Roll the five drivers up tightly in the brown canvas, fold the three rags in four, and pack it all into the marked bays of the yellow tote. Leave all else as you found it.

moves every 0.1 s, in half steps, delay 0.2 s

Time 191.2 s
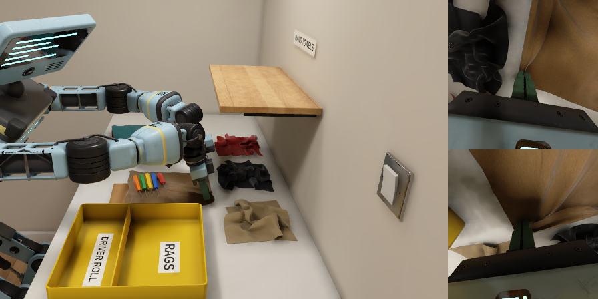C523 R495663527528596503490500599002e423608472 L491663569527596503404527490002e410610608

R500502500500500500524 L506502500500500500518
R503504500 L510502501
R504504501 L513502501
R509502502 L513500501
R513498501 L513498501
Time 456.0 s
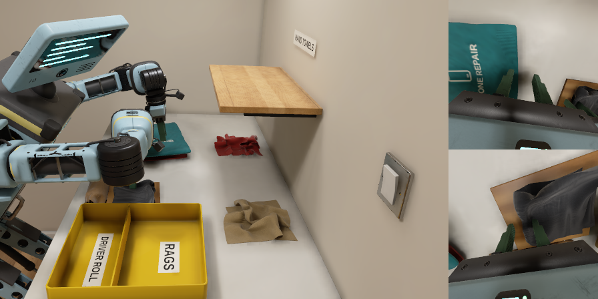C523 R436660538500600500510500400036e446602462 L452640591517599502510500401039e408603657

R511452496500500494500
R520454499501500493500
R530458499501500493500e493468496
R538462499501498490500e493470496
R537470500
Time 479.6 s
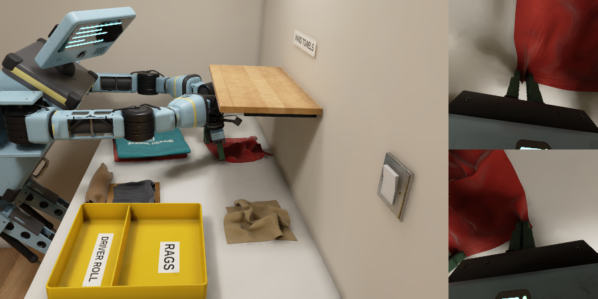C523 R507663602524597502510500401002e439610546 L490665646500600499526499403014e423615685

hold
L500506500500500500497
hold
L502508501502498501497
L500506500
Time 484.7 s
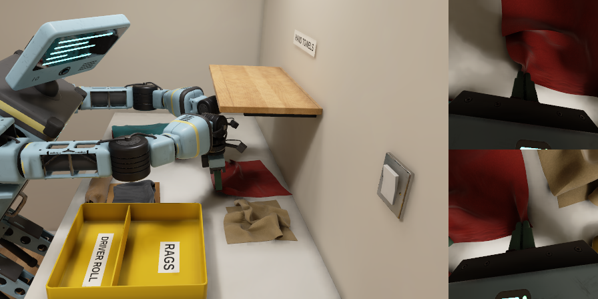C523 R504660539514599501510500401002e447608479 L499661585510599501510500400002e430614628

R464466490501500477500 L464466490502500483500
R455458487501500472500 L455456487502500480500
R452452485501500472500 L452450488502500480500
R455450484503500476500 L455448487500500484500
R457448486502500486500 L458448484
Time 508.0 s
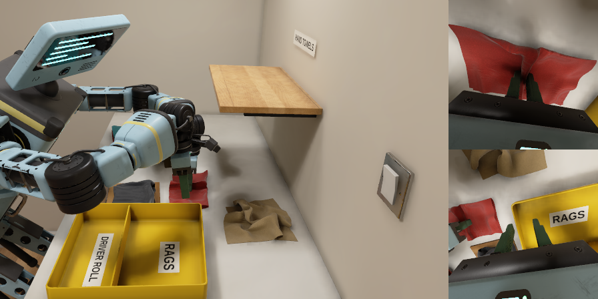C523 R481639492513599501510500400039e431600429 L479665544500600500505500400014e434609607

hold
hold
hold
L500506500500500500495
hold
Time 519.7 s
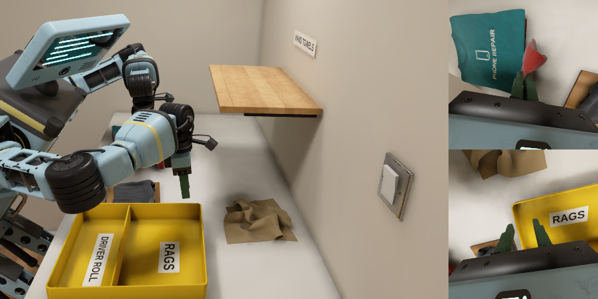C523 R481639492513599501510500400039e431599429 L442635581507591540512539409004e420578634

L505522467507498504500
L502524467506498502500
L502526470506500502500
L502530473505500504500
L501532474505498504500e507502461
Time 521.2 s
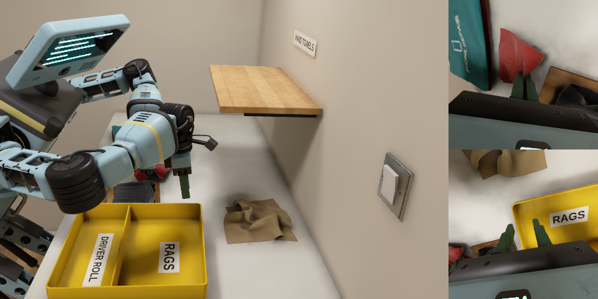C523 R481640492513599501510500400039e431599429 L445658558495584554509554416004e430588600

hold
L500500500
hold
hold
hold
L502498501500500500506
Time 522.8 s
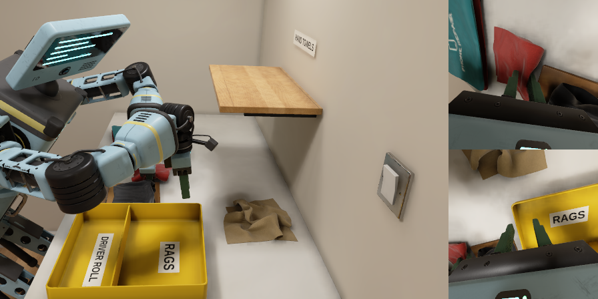C523 R481640492513599501510500400039e431599429 L445659555495585553509553416024e431589598

L508462473477500496500
L510460480474500493504
L512464486473502492500
L516470490473502492503
L522474493473502492500
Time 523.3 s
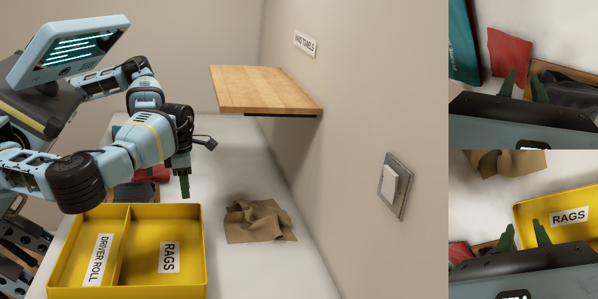C523 R481640492513599501510500400039e431600429 L447650548499593536510536407032e429584601

L530476497472502489504
L534478501472502489500
L537482503475502489500
L531488504478502491500e494500537
L526494504484500494500
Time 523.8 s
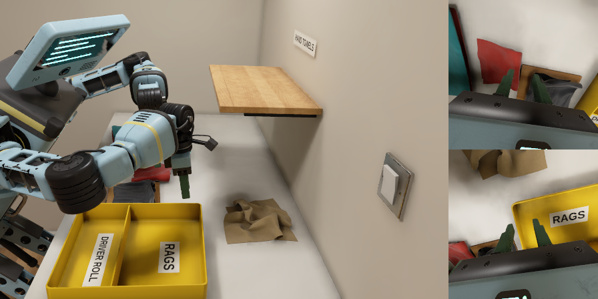C523 R481640492513599501510500400039e431600429 L455643547509599511511510401039e428583614

L514496502493500496500
L504500501
hold
hold
B500499500
B500496500
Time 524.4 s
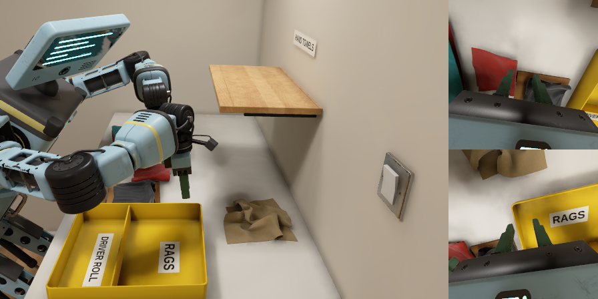C523 R481640492513599501510500400039e431599429 L459642548514599502510500401039e427583620

B500490500
B500483500
L500500497500500500500 B500476500
B500471501
L500500497 B500468501
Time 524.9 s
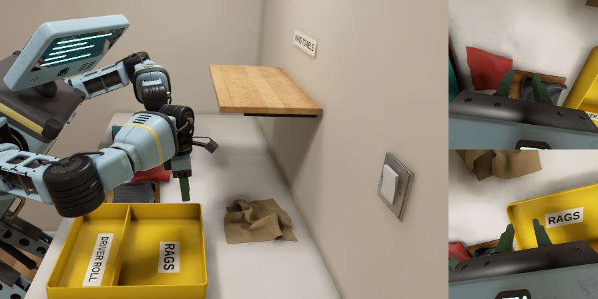C523 R482639487513599501510500400039e432599425 L460642543514599502510500401039e427583616

B500467500
B500467500
B500468500
B500472501
B500478501
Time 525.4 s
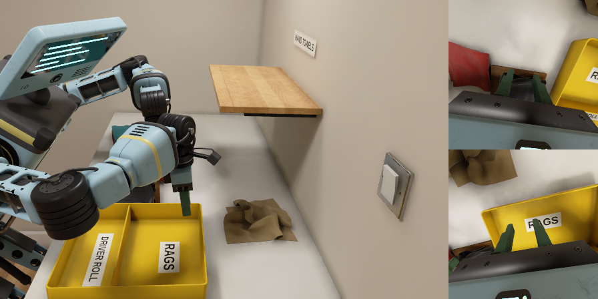C523 R484640470513599501510500400039e434599408 L461642525514599502510500401039e429583599

B500484500
B500490500
hold
hold
hold
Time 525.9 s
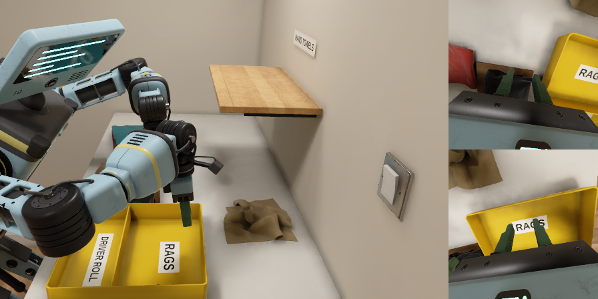C523 R485640460513599501510500401039e435599397 L462642516514599502511500401039e430583588

hold
hold
hold
hold
R512500508 L514500505500500497500
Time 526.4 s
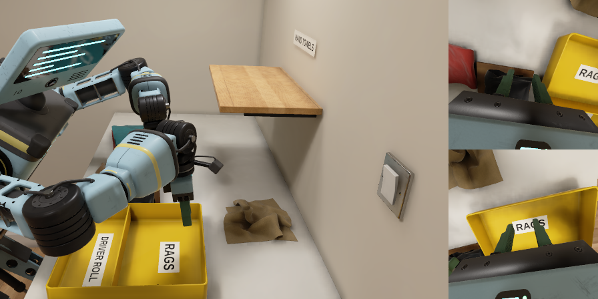C523 R485640461513599501510500401039e435599397 L462642516514599502511500401039e430583588

R528500517 L532502506501500493500
R543502524500500497500 L552506511501500490500
R552504529 L562508512501500487500
R553506533501500496500 L566510513500500484500
R550506534 L565514511502500483500e502504494
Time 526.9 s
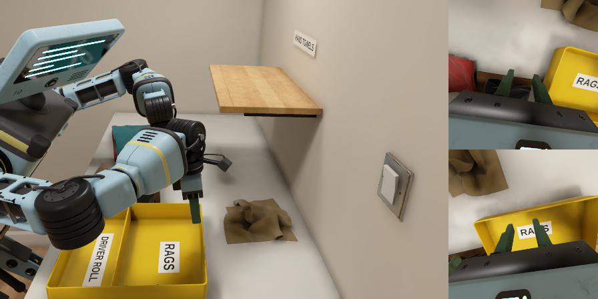C523 R491640465514599501510500401039e438599402 L471642518519598502511500401039e430584588

R547506531501500496500 L563516510502500483500
R542508528 L561516506500500484500
R537518527500500500500 L560522505501500490500
R534528528500500506500e519504548 L558526503
R532544528499500510500 L555532501
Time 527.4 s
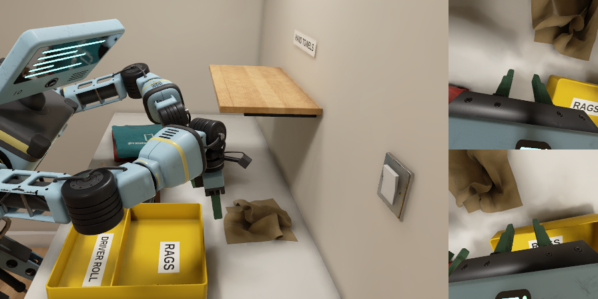C523 R504642473517599502510500401039e444600414 L488647521533594503511500401039e432587586

R527554527499500510500 L551536500
R521562521499500510500 L541534496499500502500
R515558513499500510500 L529526494499500504500
R508548509499500507500 L518518492500500506500
R505536507500500506500 L511512494500500506500
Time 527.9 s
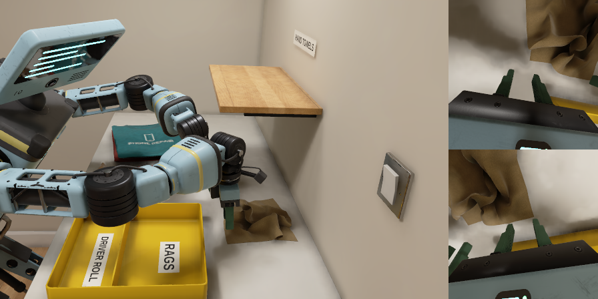C523 R511655480507600501510500401039e449605428 L501655521532595503511500401039e435596580

R503518503500500503500
L500502500
hold
hold
hold
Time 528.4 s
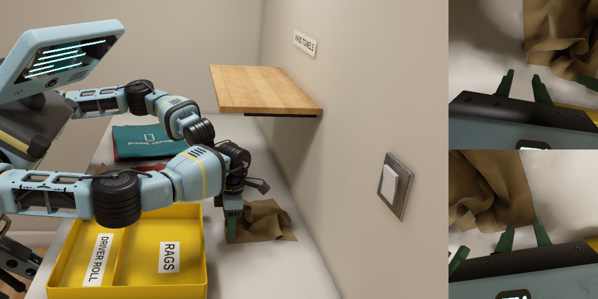C523 R512661481504600501510500401039e450610433 L503657520529596503511500401039e436598576

hold
hold
L502498501
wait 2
R499500502
hold
R502504501
R506514500
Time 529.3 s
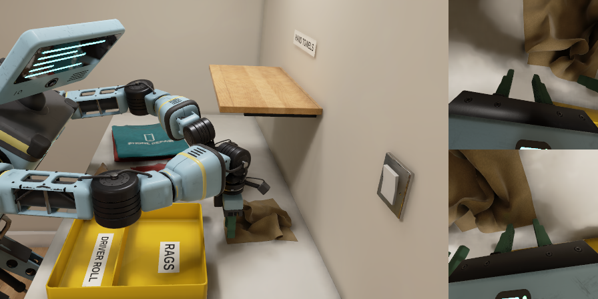C523 R512661481504600501510500401039e450609433 L503657520529596503511500401039e436598576

R506518500499500502500
hold
hold
hold
R500504500
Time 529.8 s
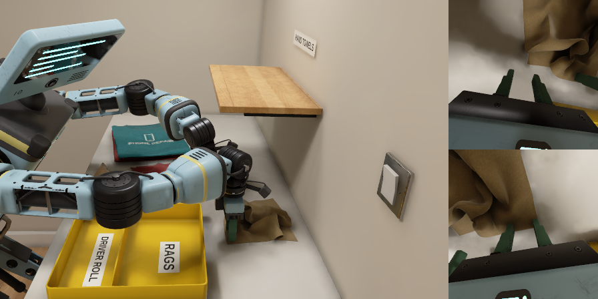C523 R513664481503600500510500401039e450611434 L503657520529596503511500401039e436598576

R500510500501500498500
R500514500
R500510500
R500510500
hold
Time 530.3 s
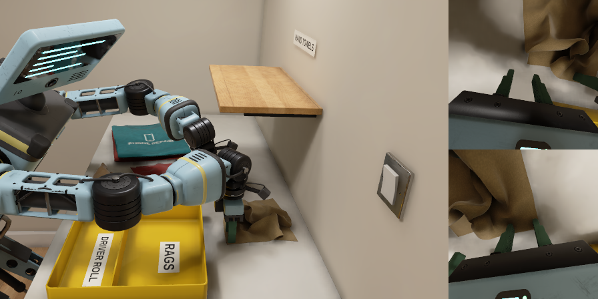C523 R513665481504600501510500401039e450612433 L503657520529596503511500401039e436598576

L500502500
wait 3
R500510497500500500496
R501508496
R500508494502500501494
R501508493
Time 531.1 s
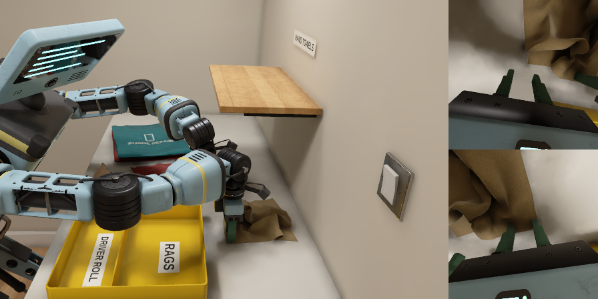C523 R513665481504600500510500401035e450612433 L503657520529596503511500401039e436598576

R501508493500500500495
R499508492500500500500
R501508493500500500495
R501508493
R501508493500500500495
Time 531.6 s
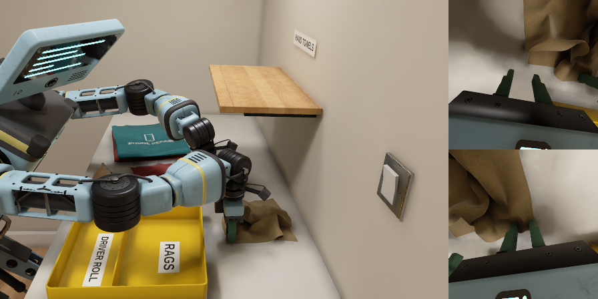C523 R513665480504600500510500401020e450612432 L503657520529596503511500401039e436598576

R501508490
R499508492500500500496
R501508493
R501508493499500502497
R499508492
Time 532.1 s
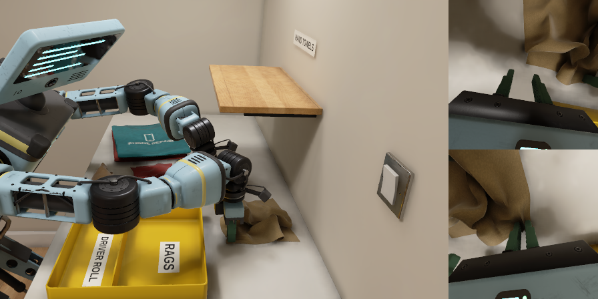C523 R513665478504600501510500401010e449612431 L503657520529596503511500401039e436598576

R499508492500500500495
R501508490
hold
hold
hold
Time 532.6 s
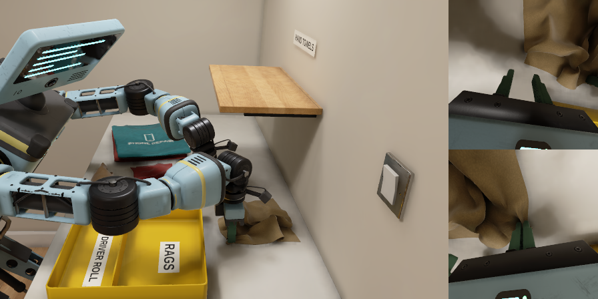C523 R513665477504600501510500401002e449612430 L503657520529596503511500401039e436598576

hold
L505504494499504504500
L510506485499506507500
L518512479499510510500
L523516477499512510500
L526518480499512513500
L526518483499512513500
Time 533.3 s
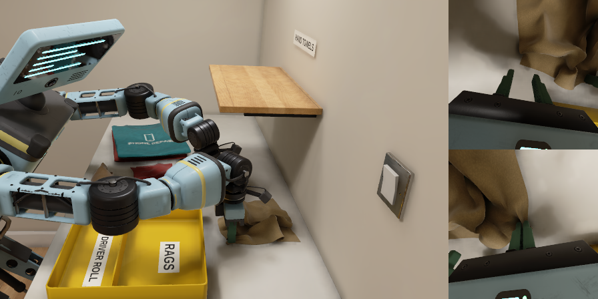C523 R513665477504600501510500401002e449612430 L505659518525597501506500400039e436601571

L522518487501510508500
L515514495500506506500
L507508498500504503500
L503502500
hold
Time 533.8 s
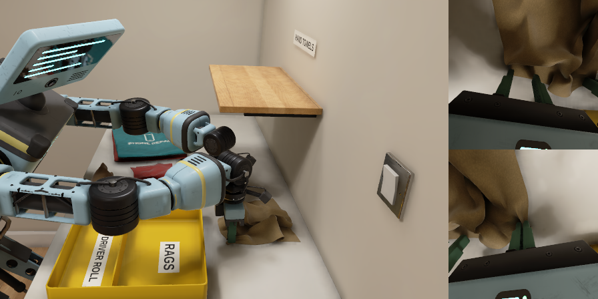C523 R513665476504600501510500401002e449612430 L511663514515599499497500400039e436608553

hold
hold
L503506500
L504512498501498498500
L503514497
L503510500
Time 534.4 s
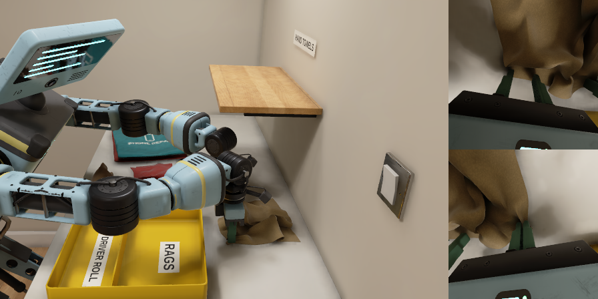C523 R513665476504600501510500401002e449612430 L511664514515599499496500400039e435609553

L502510501
hold
hold
L502508501500500500496
L499508502
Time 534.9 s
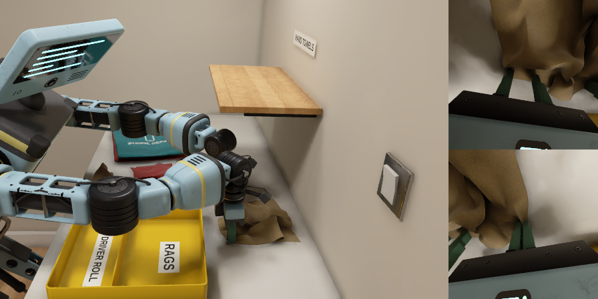C523 R513665476505600501510500401002e449612430 L511665514516599499497500400039e435609552

L497508503502500501495
L498508506
L498508506500500500495
L498508506
L496508505502500501495
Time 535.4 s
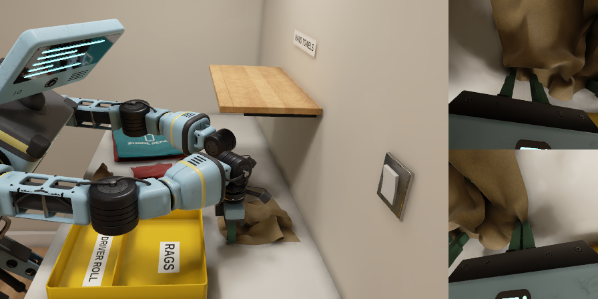C523 R513665476504600501510500401002e449612430 L511665514516599499496500400025e436609554

L496508505
L496508505502500501495
L498508506
L498508506500500500495
L496508505
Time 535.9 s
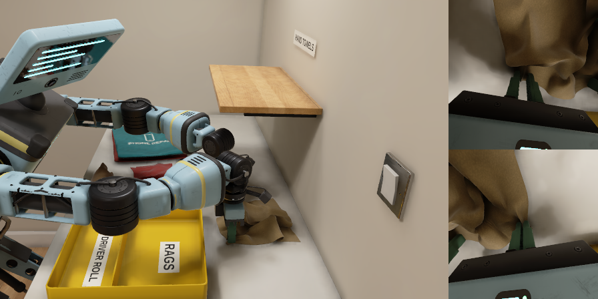C523 R513665476504600501510500401002e449612430 L510665515516599499496500400015e436608557

L496508505500500503497
L498508506
L497508503502500501495
L496508505
hold
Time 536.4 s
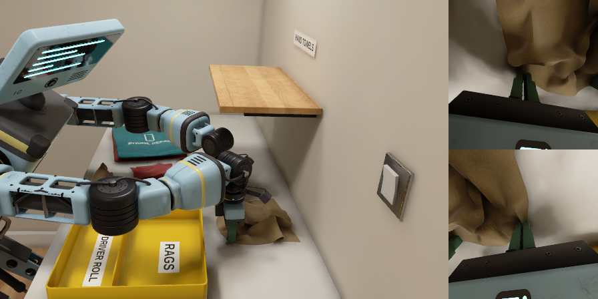C523 R513665476504600501510500401002e449612430 L509665516516599499496500400002e437608560

hold
hold
R496500499500500494500 L496500507500496497500
R490490499501500487500 L491492516499492492500
R486480507502500483500 L488484532501492487500
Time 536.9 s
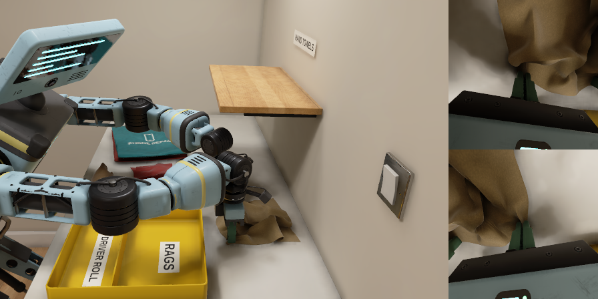C523 R513665476505600501510500401002e449612430 L509665516516599499496500400002e437608561

R485476517503500481500 L484480542501492487500
R488484535502500486500 L484486555499492489500
R489492552501500490500 L489492565499492492500e491480574
R490496569499500492500 L489496573500492494500
R489496576500500494500 L489496576500494494500
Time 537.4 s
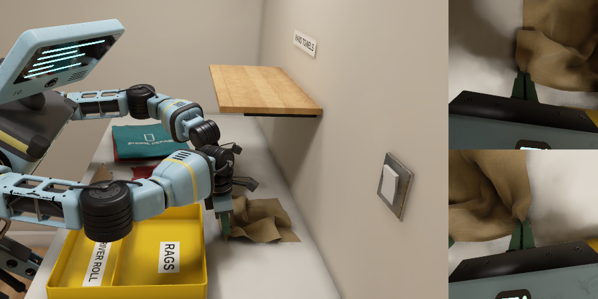C523 R510661482519598502510500401002e448610422 L505661527527596501504500400002e436603579

R487498579500498494500 L488498577501494493500
R487496576501498493500e507492546 L488494572501494493500
R483490568502500491500 L483490565501494493500e476486561
R477484560501500493500 L477484560e471482560
R467474556501500493500 L467474556501498496500e465482565
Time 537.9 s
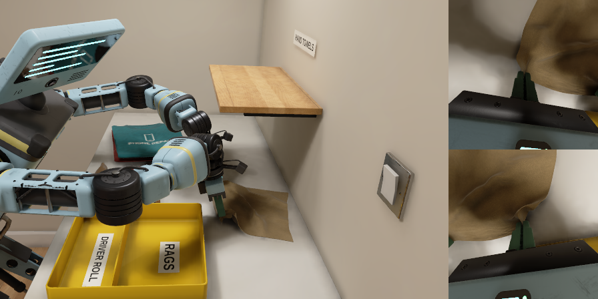C523 R506660502526597503511500401002e450609434 L501660547533594503510500400002e431600599

R459468552501500493500 L459468552501500493500e462478562
R456458541501500493500 L459460541501500493500
R455456527 L455458530501500496500
R460452513 L458452514
R460452503 L459452504
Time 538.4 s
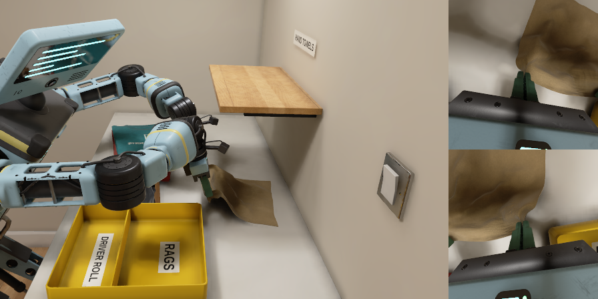C523 R496651515533594504511500401002e450605441 L491651560539592504511500401002e421595615

R462448498499500504500 L460448500500500503500
R462442498 L462442498500500506500
R462440498500500506500 L463438500e482466505
R463436497499500507500 L463436500499500504500e479462506
R466436497 L464436498499498504500
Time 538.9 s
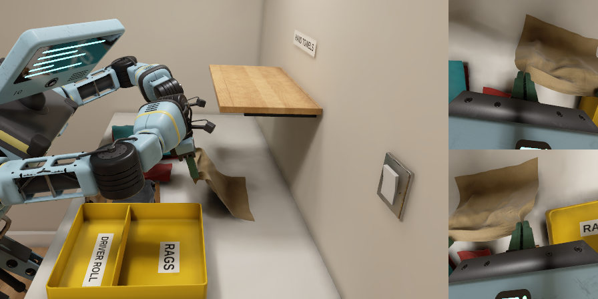C523 R485637516531595503510500401002e449597440 L480637561538592504510500401002e415589621

R469436499499498504500 L467436498500498506500
R470438498499498510500e491464508 L470438498501500508500
R470438498498500514500e489462512 L473438498499500513500e497482492
R473436498498500514500e487458515 L474436496498500514500e505490488
R474436499498500517500e483450517 L476438497500500516500
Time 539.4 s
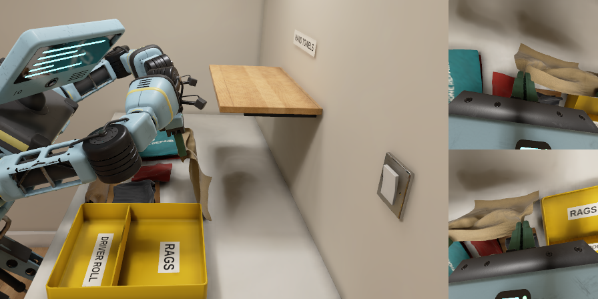C523 R476619515524597503511500401002e447588441 L471619560533594503511500401002e410580621

R477434499498500517500e481452518 L476436497500500516500
R479436497498500514500e484464521 L477436499499500513500
R483448498499500513500e488476519 L483448498499500510500
R490464499499500510500 L490462499501500508500
R494480500 L496480499500500506500
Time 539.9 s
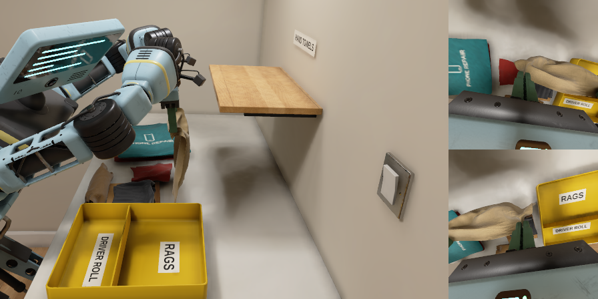C523 R470602514510600501510500401002e443576445 L465602560520598502510500401002e410574617

hold
hold
hold
hold
hold
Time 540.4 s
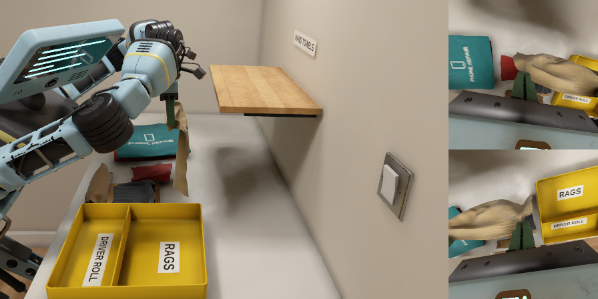C523 R469598514506600501510500401002e441574447 L464598559517599502510500401002e410572615

hold
hold
hold
hold
hold
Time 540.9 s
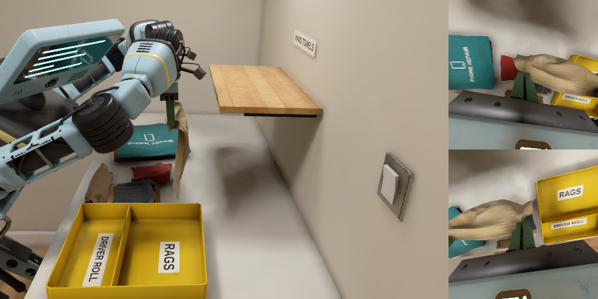C523 R469598514506600501510500401002e441574447 L464598559517599502510500401002e410572615

hold
hold
hold
hold
hold
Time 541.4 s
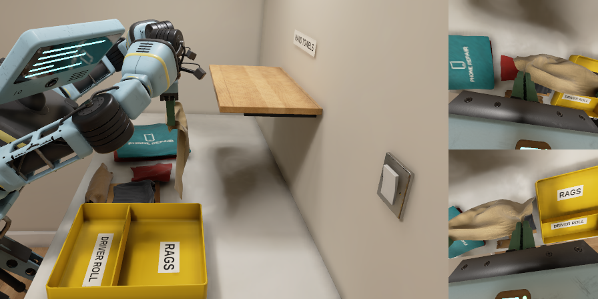C523 R469598514506600501510500401002e441574447 L464598559517599502510500401002e410572615

hold
hold
hold
hold
hold
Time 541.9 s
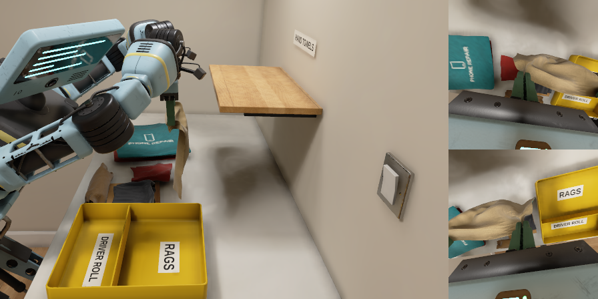C523 R469598514506600501510500401002e441574447 L464598559517599502510500401002e410572615

hold
hold
hold
hold
hold
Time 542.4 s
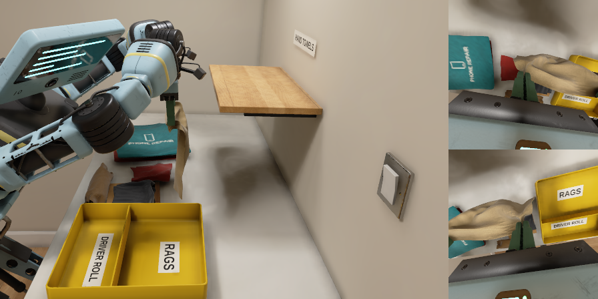C523 R469598514506600501510500401002e441574447 L464598559517599502510500401002e410572615

hold
hold
R499502502 L499502502
R490510502 L492508503
R480520504 L483518507
R474530509 L479530508
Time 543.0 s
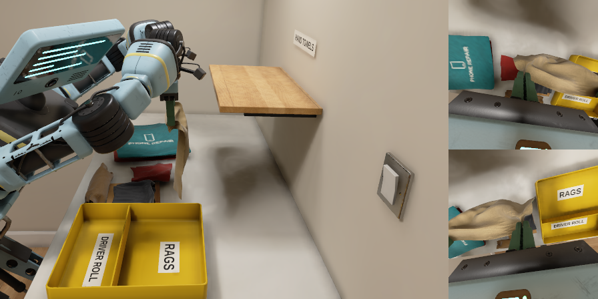C523 R468599514506600501510500401002e441574447 L463599559517599502510500401002e410572615

R473540513 L479538511
R479544511 L482542511499500502500
R488540508500500500500 L489538509
R496538505500500497500e505512494 L499536507
R506536502501500496500e505512491 L507536504500500497500
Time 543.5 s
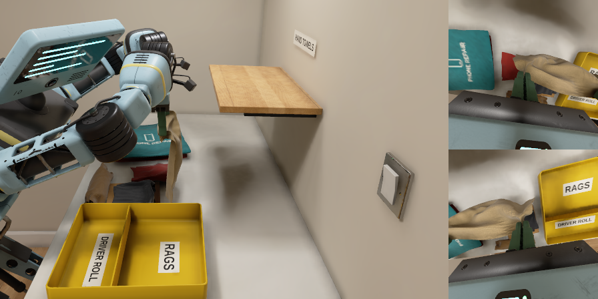C523 R462608517507600501510500401002e443578445 L458608562517599501510500401002e408576621

R521534503500500494500e505514497 L520534504500500494500
R537534503501500493500e506514500 L533534505501498493500
R541532504502500491500 L540534506502498491500
R543532503501500490500 L540532503501500490500
R539532505501500490500 L537532503501500490500
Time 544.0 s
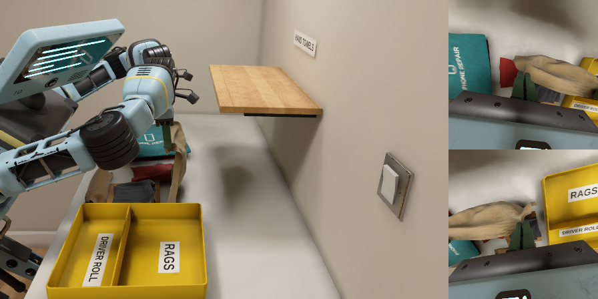C523 R468618518512599501510500401002e445582444 L463617563520598502511500401002e409581624

R536534505502500491500 L536534505501500490500
R534534503502500491500 L534534503499500492500e506512500
R536534502499500492500 L536534502501500493500
R534532503499500492500 L533534502502500491500
R534534503502500491500 L534536503501500490500
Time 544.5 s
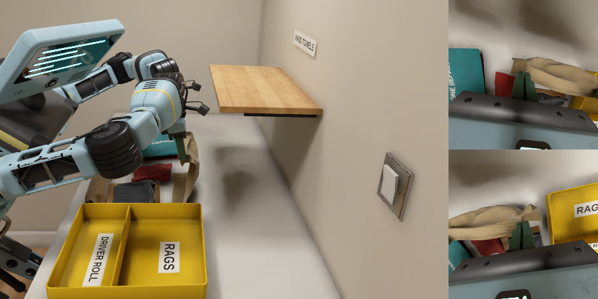C523 R478627519520598502510500401002e447587444 L473626564528596503511500401002e411586624

R536534502502500491500 L534534503501500490500
R536534502501500490500 L534534503499500492500
R534534503501500490500 L536534502501500490500
R533532505502500491500e503512503 L534534503501500490500
R527526502501500493500 L527526502501500493500
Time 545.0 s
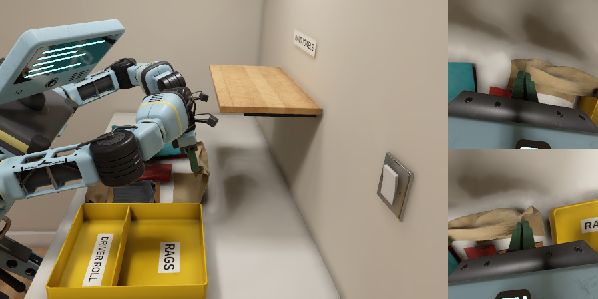C523 R487636520528596503511500401002e448593445 L483636565536593503511499401002e414591623

R520520502500500494500 L517518502501500496500
L508510499
R503502500
hold
hold
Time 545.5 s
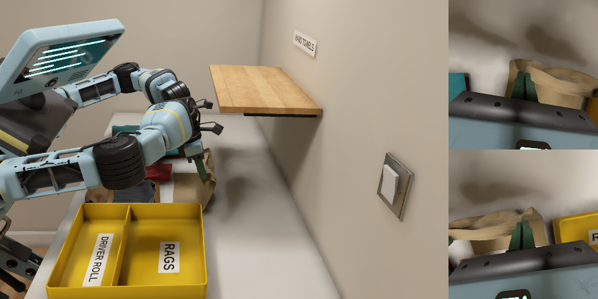C523 R493641521532595503511500401002e449595446 L488641566540591504510500401002e416594622

hold
R491502498500500503500 L493502499500500503500
R480506496500500506500 L483506498499500507500
R470512495499500510500 L473512495498498511500
R463516494498500514500 L467516492500498516500e500500500
R463520494498500514500 L467520492498500517500e500500500
R466522494499500513500 L470522492498500514500e500500500
